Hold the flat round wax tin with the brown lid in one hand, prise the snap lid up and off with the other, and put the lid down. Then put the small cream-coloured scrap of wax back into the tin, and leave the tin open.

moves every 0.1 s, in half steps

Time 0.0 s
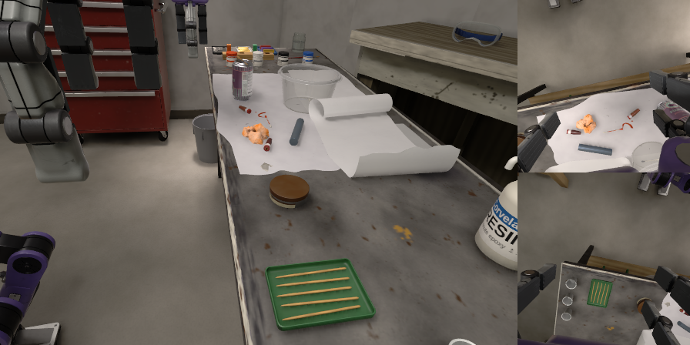C534 R473527296500600500483500599128e407503259 L463550446500600500483500599128e390505485

R500500500500500500468 L500500500500500500466
R505508508500502500500 L499504491492498499500
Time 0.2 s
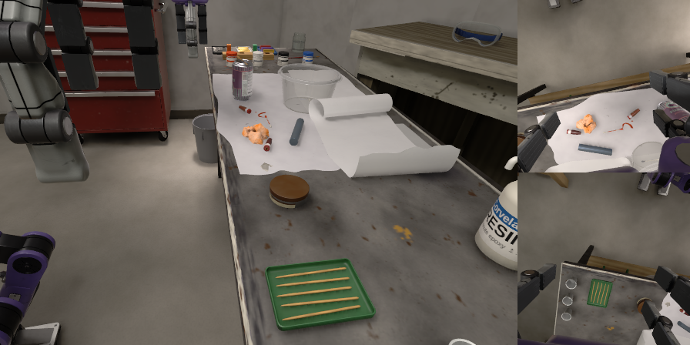C534 R473527297500600500484500599128e407503259 L463550446500600499483501599128e390505485

R515518523500508500500e515504510 L496510477482496497500
R528532543500514500500e531514518 L492518460465492497500
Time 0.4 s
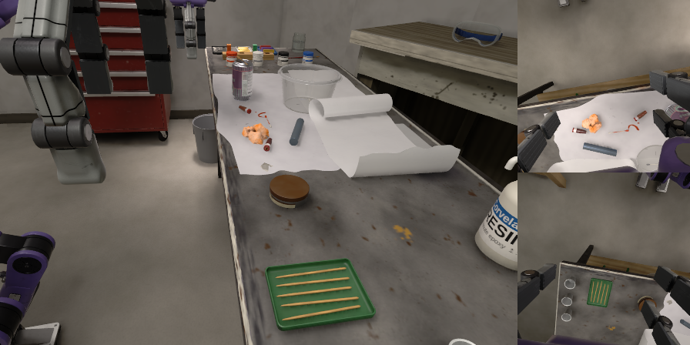C534 R475530300500600500488500599125e408504260 L462551442501599490481510598126e389506486

R539548560500518500500e541518527 L489524444448488495500
R544556568500520500500e544508536 L488530436440486494500
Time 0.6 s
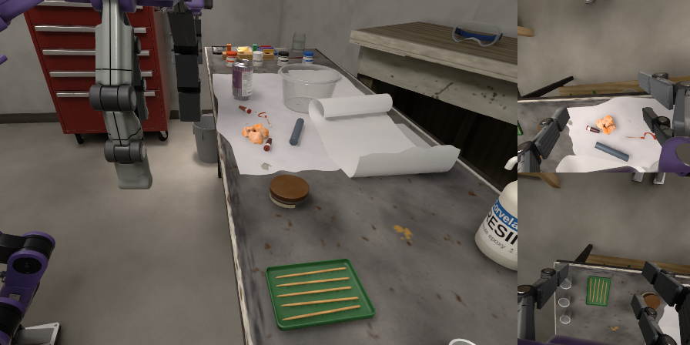C534 R480536307500600500495500600097e413506264 L461554435504595470476530592097e385509490

R547556572500522500500 L487528433438486493500
R547556572501522498500 L487524433437486497500
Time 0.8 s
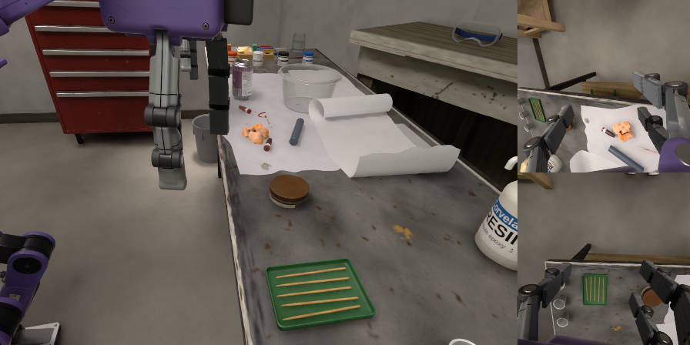C534 R484540313499600499502501600096e418506268 L460557430507589454474546585094e380514495

R546558569501522498500 L489524434436488499500
R548558570501524498500 L493524435435490501500
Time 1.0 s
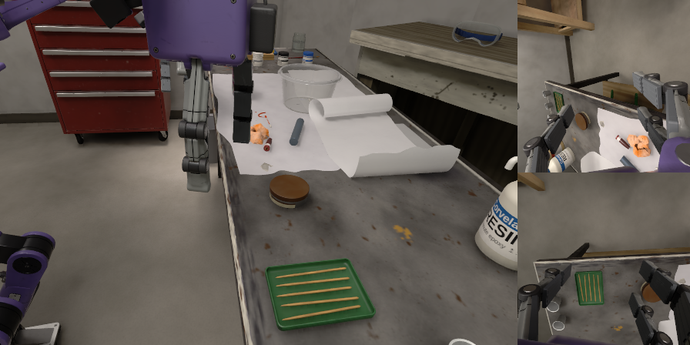C534 R489547321500600500510501599096e423507274 L459560422510575435470565570094e376519498

R548556570501524498500 L495524436434490500500e475540520
R540546558501518498500 L498520450446490501500
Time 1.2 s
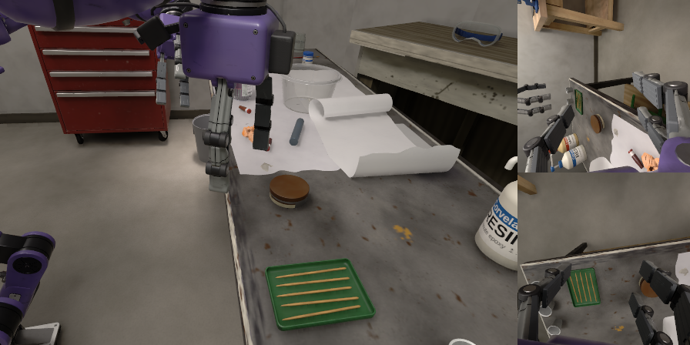C534 R495555330499600499521501598096e428508280 L458563414513553416467582547094e374523500

R526532538501512498500 L500512468463494501500
R518520526501508498500e513500522 L499506476474498501500e498536506
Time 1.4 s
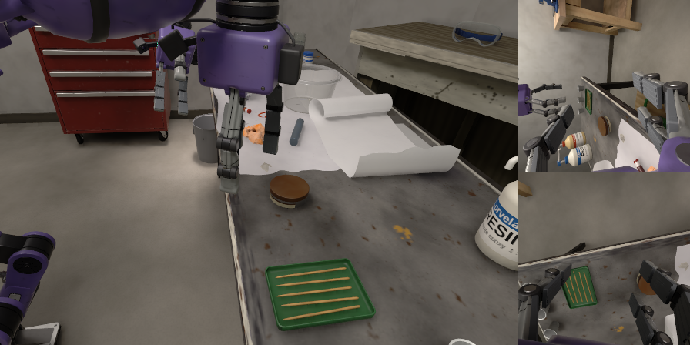C534 R498558334500600499525501597096e431510284 L458564411514543411466587537094e373526501

R515518523501508498500e511498521 L498508478478498502500e500556506
R518518526501508498500 L499508480478498502500
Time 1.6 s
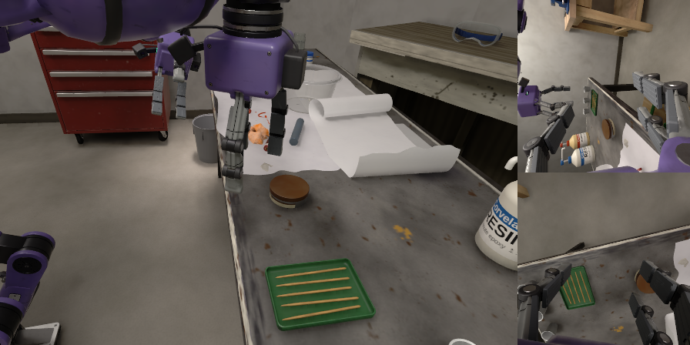C534 R499560337500600500529500596096e432509287 L458565408515536408465589529094e374532502

R518520526500508500500 L500510478476498501500e502582507
R521524529500508500500 L499508474472498500500e500604504
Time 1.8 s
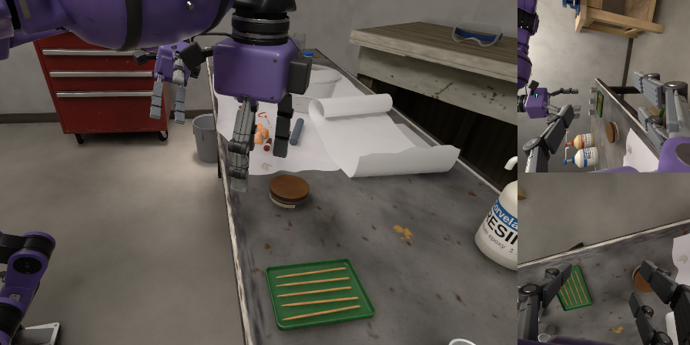C534 R502562340500600500532501595096e434510290 L458566405515527405464591521094e374540503

R523530535500510500500 L500512472467498502500e501614496
R525530540501512498500 L501510470463498501500e500614489
